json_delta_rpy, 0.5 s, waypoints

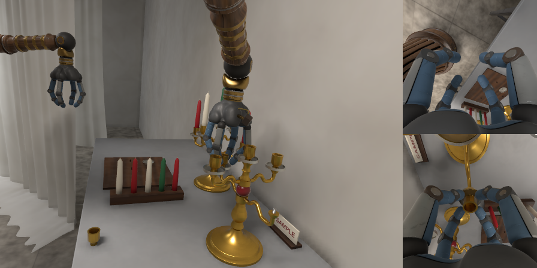R 675 -478 223, 0 1 -100, -31 95 1, 39, tips 0 -29 179, 29 0 179, 0 30 179, -29 0 179. L 471 359 259, 0 0 -100, 66 75 0, 59, tips 0 40 179, 39 0 179, 0 -39 179, -39 0 179. Camera 93 -936 468, 69 68 -24, 71 -69 11

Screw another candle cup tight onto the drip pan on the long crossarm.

{"right": {"position": {"x": 0.3, "y": 0.2, "z": 0.4}, "rotation": {"roll": -0.4, "pitch": -0.5, "yaw": 53.0}, "thumb": {"thumb_x": 0.0, "thumb_y": -0.1, "thumb_z": 0.0}, "index": {"index_x": 0.1, "index_y": -0.1, "index_z": 0.0}, "middle": {"middle_x": -0.4, "middle_y": 0.7, "middle_z": 0.0}, "ring": {"ring_x": -0.5, "ring_y": 0.2, "ring_z": 0.2}}, "left": {"position": {"x": 0.2, "y": 0.2, "z": 0.1}, "rotation": {"roll": -0.1, "pitch": 0.0, "yaw": 0.0}, "thumb": {"thumb_x": 0.0, "thumb_y": 0.9, "thumb_z": 0.0}, "index": {"index_x": -0.1, "index_y": 0.0, "index_z": 0.0}, "middle": {"middle_x": 0.0, "middle_y": 0.1, "middle_z": 0.0}, "ring": {"ring_x": 0.1, "ring_y": 0.0, "ring_z": 0.1}}}
